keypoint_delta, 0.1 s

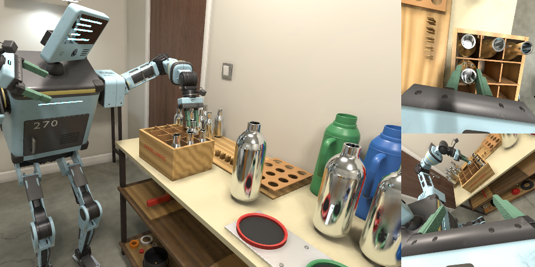R -466 150 803, 58 48 66, 43 50 -75, 110. L -10 345 1166, 17 94 -29, -85 -1 -53, 31. Base. Camera 542, 2 32 95, 100 -8 0

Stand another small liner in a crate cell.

R500500500 L500522500510500506491500494 B500500500
